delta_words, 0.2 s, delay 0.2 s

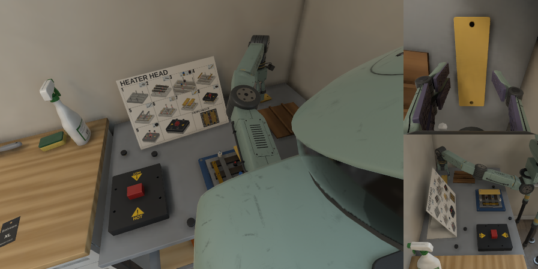R 209 564 841, 0 100 -1, -32 1 95, 66. Base. Camera 1459, -8 69 72, 99 11 0

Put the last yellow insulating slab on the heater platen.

R down 4 away 2 tipaway 1
